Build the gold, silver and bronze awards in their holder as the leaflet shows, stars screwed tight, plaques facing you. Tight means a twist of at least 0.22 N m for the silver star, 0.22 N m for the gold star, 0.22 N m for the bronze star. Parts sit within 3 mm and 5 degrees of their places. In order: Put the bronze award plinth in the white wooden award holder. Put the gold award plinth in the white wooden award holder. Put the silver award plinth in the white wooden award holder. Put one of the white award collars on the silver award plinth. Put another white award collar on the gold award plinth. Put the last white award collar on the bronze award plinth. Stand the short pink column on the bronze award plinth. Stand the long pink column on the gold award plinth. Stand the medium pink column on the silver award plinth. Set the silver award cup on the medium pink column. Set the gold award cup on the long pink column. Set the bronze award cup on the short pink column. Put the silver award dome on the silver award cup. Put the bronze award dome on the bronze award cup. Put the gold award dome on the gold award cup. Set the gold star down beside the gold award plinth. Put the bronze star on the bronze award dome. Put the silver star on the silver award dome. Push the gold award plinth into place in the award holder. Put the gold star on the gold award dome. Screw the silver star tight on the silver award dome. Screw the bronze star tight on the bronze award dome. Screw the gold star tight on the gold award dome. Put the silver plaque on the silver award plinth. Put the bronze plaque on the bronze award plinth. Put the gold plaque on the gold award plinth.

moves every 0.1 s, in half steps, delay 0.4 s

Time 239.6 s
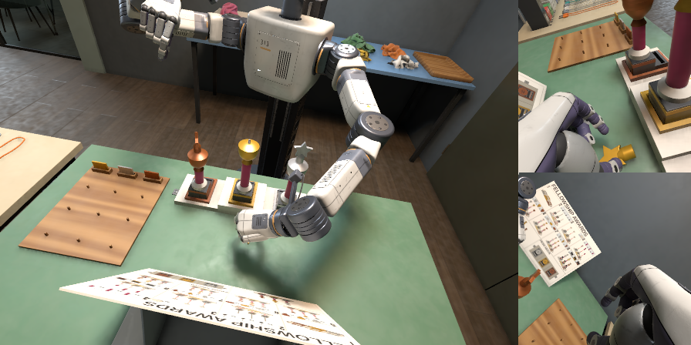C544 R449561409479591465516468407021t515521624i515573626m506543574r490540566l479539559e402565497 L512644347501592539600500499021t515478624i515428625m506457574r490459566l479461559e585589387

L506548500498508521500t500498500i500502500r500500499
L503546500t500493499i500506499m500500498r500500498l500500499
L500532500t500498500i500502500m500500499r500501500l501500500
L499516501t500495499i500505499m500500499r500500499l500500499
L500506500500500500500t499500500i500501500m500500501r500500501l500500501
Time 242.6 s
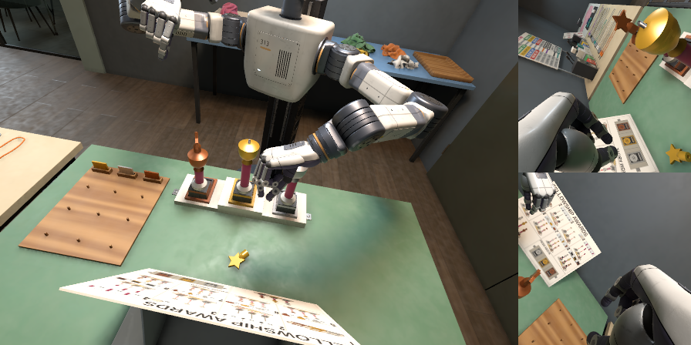C544 R449560409479591465516468407021t515521624i515573626m506543574r490540566l479539559e402565497 L516599337477591464596515477000t515461625i516444626m507456574r490460566l479461560e614574392

L493530496494512500500t500511500i498484501
L489554488489522500500t500517500i499485500
L485570484486528500500t500517500i499483499
L482582484484532501500
L482584484484532501500
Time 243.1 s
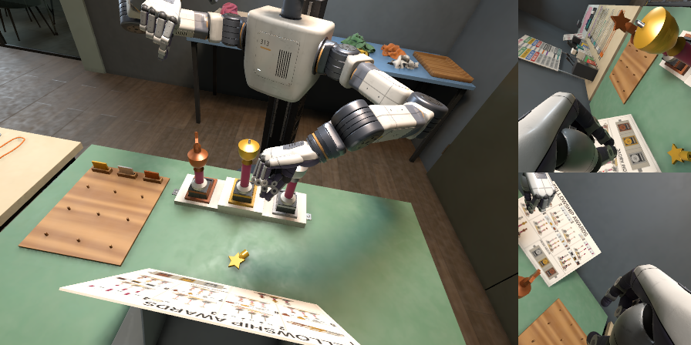C544 R449561409479591465516468407021t515521624i515573626m506543574r490540566l479539559e402565497 L516600337476590464596515475000t515461625i516448626m507456574r490460566l479461560e614574392

L482586484483534500500i500498500e463540493
L481584482482534501500e456540492
L481584482483534500500e453538494
L481584482484532501500e448540494
L482582481483532500500
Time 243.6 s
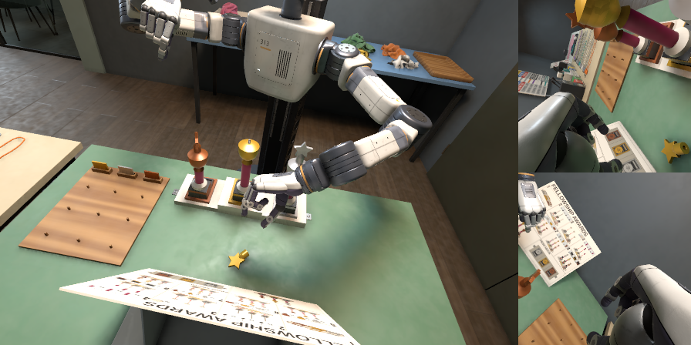C544 R449561409479591465516468407021t515521624i515573626m506543574r490540566l479539559e402565497 L512617333467585460587511451022t515479625i515427626m507456574r490460566l479461560e609583391

L485576484484530501500
L488558490489522500500
L495540494494510500500
L497520497
L500508500
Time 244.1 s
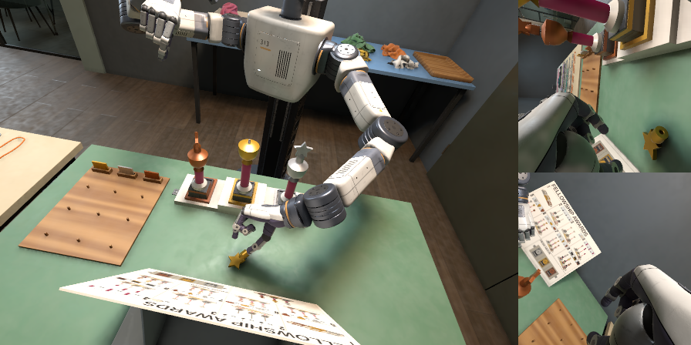C544 R449561409479591465516468407021t515521624i515573626m506543574r490540566l479539559e402565497 L507637329455580460570503428022t515479625i515427626m507456574r490460566l479461560e597593389

hold
hold
L500512500
L500526500
L501542501
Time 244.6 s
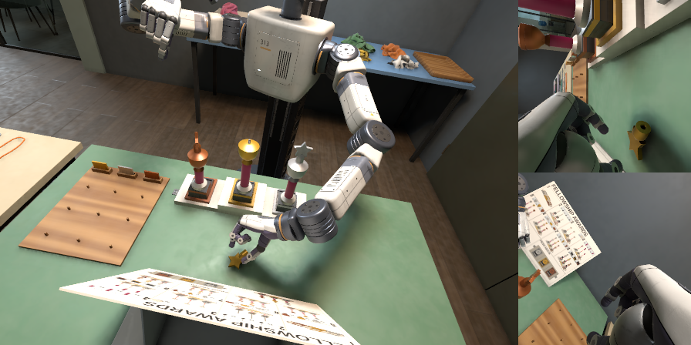C544 R449561409479591465516468407021t515521624i515573626m506543574r490540566l479539559e402565497 L505644328452578460564500423022t515479625i515427626m507456574r490460566l479461560e590597389

L501546501500500497500t500498500i500502500
L503542503t501493499i501507499m500500499r500500499l500500499
L500530503t500499500i500502500m499500500r499500500l500501500
L501518501t500495499i500505499r500500499l500500499
Lt500501500i499499500m500500501r500500501l500500501
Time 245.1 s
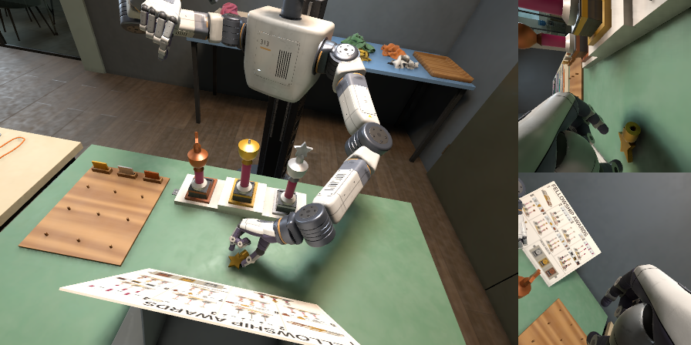C544 R449561409479591465516468407021t515521624i515573626m506543574r490540566l479539559e402565497 L505650328452578460564500424022t515479625i515427626m507456574r490460566l479461560e590599390

hold
Lt500497500i500504500
Li500504500
Li500505500l500500499
Lt500500501i499500500
Lt500498500i500504499m500500499r500500499
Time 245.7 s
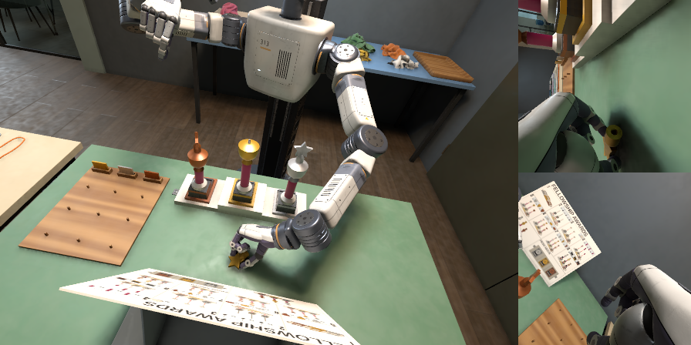C544 R449561409479591465516468407021t515521624i515573626m506543574r490540566l479539559e402565497 L506655328453579460564500424016t515475624i515431625m506457574r490460566l479461560e588602391

Lt500493498i501508498m500500497r500500497l500500498
L500498500t501491497i502510497l501500497
L500482500t501490497i502510497m500500497r500500497e509486497
L504464504500496500500m500500497r500500497l501499497e526478495
L525454518500484500500i501509498m500500497r500500497
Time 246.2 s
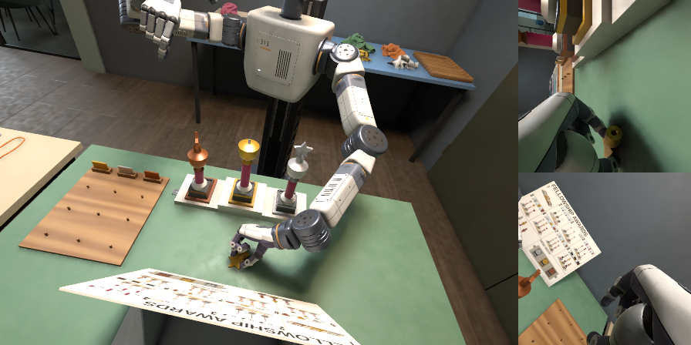C544 R449561409479591465516468407021t515521624i515573626m506543574r490540566l479539559e402565497 L506655328453579460564499424013t515473625i515434625m506457574r490460566l479461559e588602391

L544456535501472501500m500500497r500500497l500500498
L563464540500462503500t501490498i501510498m500500497r500500497l500500498
L567472536500458503500t500489498m500500497l500500498
L569482523500458503500i501511497m500500497r500499497l500499498
L568490513500458503500m500500497l500499498
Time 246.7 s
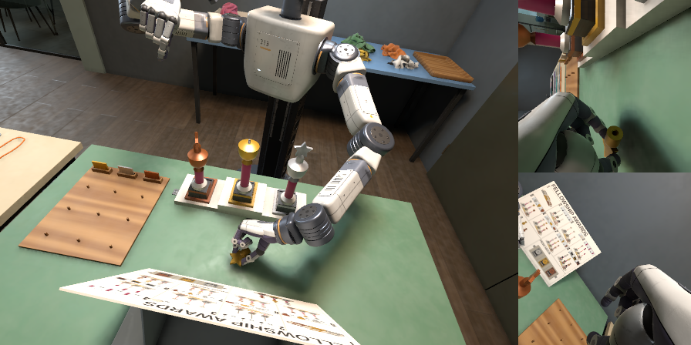C544 R449561409479591465516468407021t515521624i515573626m506543574r490540566l479539559e402565497 L507650329455579458567499426011t515472624i516436625m507456569r490460562l479460555e594599390

L569496503501458504500t501489497m500499498
L572502498501460504500e560472529
L574506494500458503500m500499499r499499499l500499499e554468528
L572508495501458501500
L566508500501458501500
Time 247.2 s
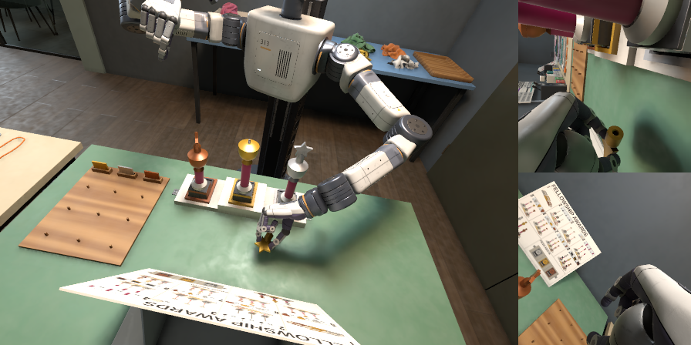C544 R449561409479591465516468407021t515521624i515573626m506543574r490540566l479539559e402565497 L524644335471578445588500453010t515471624i515436626m507456564r490459557l479459552e621593398

L565510505501458501500r500498499
L561510512500458503500
L560510517500456503500
L557508523499456501500
L554508526499456501500
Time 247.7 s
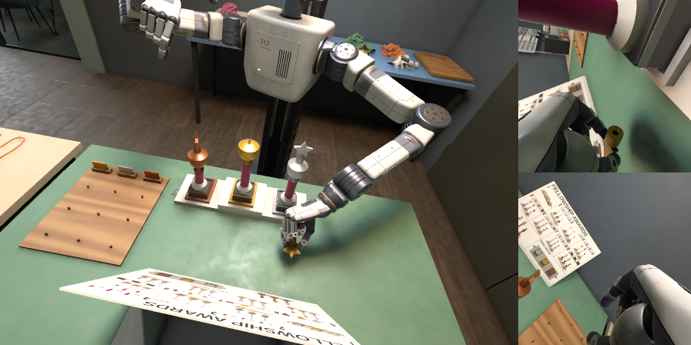C544 R449561409479591465516468407021t515521624i515573626m506543574r490540566l479539559e402565497 L542645334490578439599502486011t515471624i515436626m507455563r490458556l478458551e634587405

L551508531500458503500
L550508535500456503500
L548508540501456501500
L545508542499456501500
L544508547499458501500
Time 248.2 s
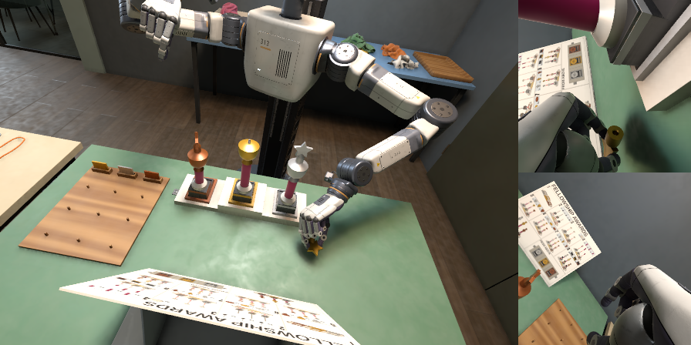C544 R449561409479591465516468407021t515521624i515573626m506543574r490540566l479539559e402565497 L557648339510578438598504521011t515471624i515436626m507455563r490457556l478458551e643587413

L542508551499458501500
L539508556501456501500
L538508558501458501500
L533508549501464501500
L524506537500474500500
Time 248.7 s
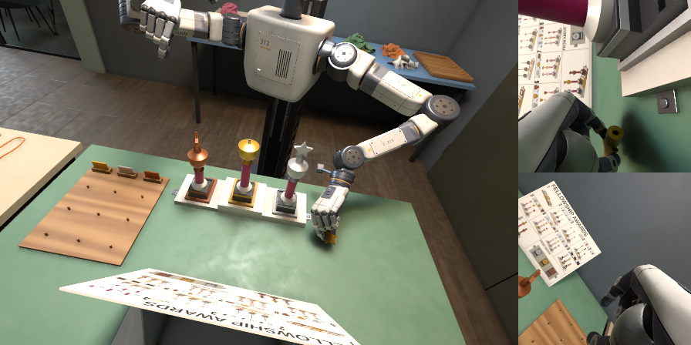C544 R449561409479591465516468407021t515521624i515573626m506543574r490540566l479539559e402565497 L569650348530578445584506554011t515471624i515436626m507455563r490457556l478458551e648586418

L514504520500484500500
L505502509501494499500
hold
hold
L499502499503502500500
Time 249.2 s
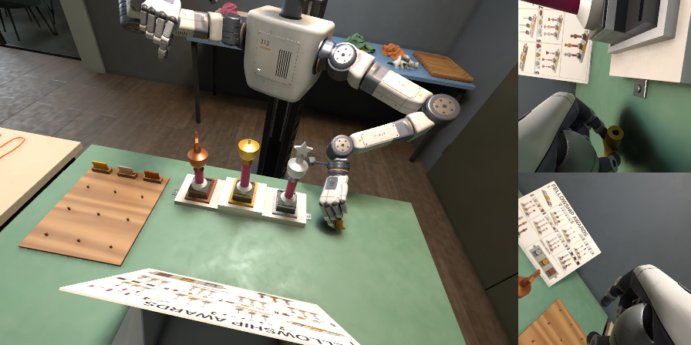C544 R449561409479591465516468407021t515521624i515573626m506543574r490540566l479539559e402565497 L578651361544579457563507577011t515471624i515436626m507455563r490457556l478458551e649586420

L499502499506502503500
L499502499508504503500
L500502500507504502500
L500508500
L500516500
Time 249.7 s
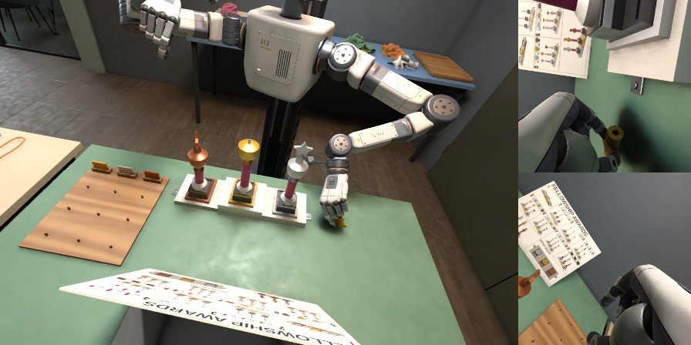C544 R449561409479591465516468407021t515521624i515573626m506543574r490540566l479539559e402565497 L579652362545579458562506579011t515471624i515436626m507455563r490457556l478458551e649587420

L500520500501500501500
L500516500
L500510500
hold
hold
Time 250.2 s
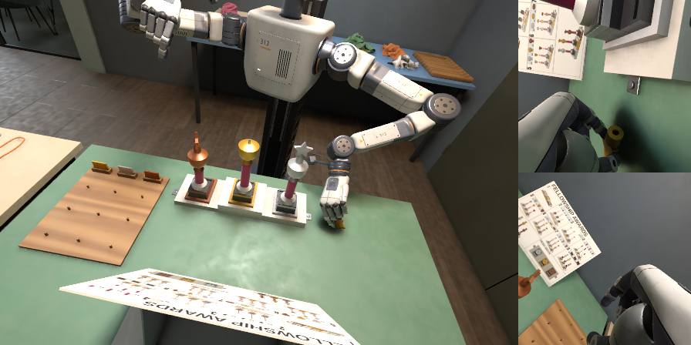C544 R449561409479591465516468407021t515521624i515573626m506543574r490540566l479539559e402565497 L579653362543581461563504577011t515471624i515436626m507455563r490457556l478458551e649586420

hold
Lt501495499i501506499
Lt500499500i500500501
Lt500502500i500498500
Lt500505500i500496499
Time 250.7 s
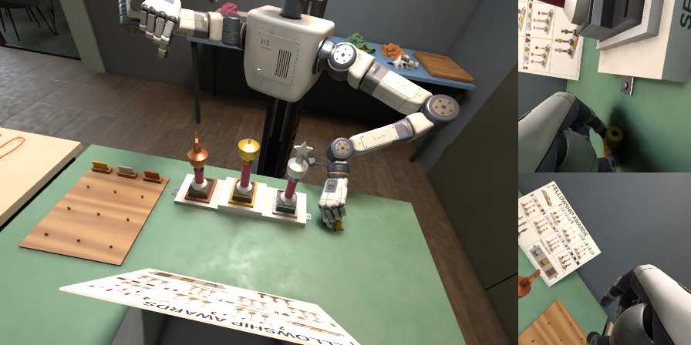C544 R449561409479591465516468407021t515521624i515573626m506543574r490540566l479539559e402565497 L578655362543582461563504577011t514471624i515436626m507455563r490457556l478458551e649587420

Lt501508500i500492499m500500502r500501502l500501501
Lt502509500i500492499m500503504r500504504l501503503
Lt503508501i500495500m500500506r500501505l500501504
Lt504507501i500499500m500500506r500501503l500501503
L500494500t505505501i500501501m499500506r500499505l501501506
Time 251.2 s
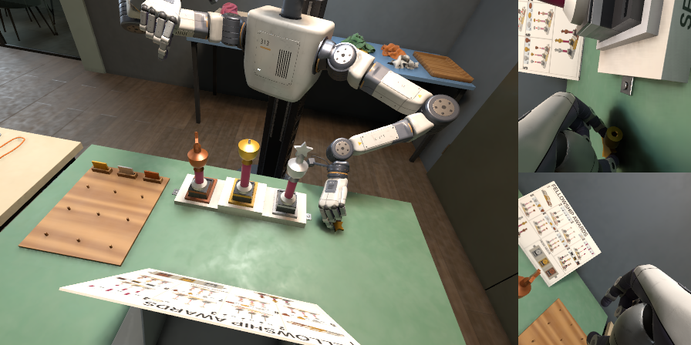C544 R449561409479591465516468407021t515521624i515573626m506543574r490540566l479539559e402565497 L578655362543582461563504577014t513473624i515433625m507455563r490457556l478458551e649587420

L500478500503500503500m499501505
L504468499508500509500t504502500i500501500
L506468497516500520500t500498500r500500502
L506476497523500528500t498496500m500499501
L506480495527500532500r500501501
